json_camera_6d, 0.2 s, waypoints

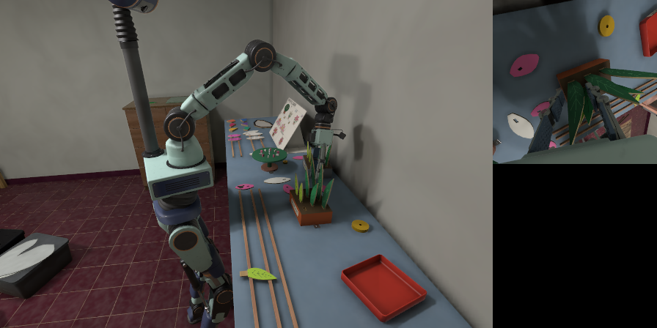R 293 38 1051, -11 99 11, 7 12 -99, 53. Base. Camera 1460, -4 -90 -43
{"arm": {"position": [0.293, 0.038, 1.051], "rotation": [0.992, 0.099, 0.084, 0.072, 0.122, -0.990], "gripper": 0.053}, "base": [0.000, 0.000, 0.000]}

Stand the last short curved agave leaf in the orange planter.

{"arm": {"position": [0.295, 0.024, 1.049], "rotation": [0.992, 0.098, 0.085, 0.072, 0.122, -0.990], "gripper": 0.053}, "base": [0.000, 0.000, 0.000]}
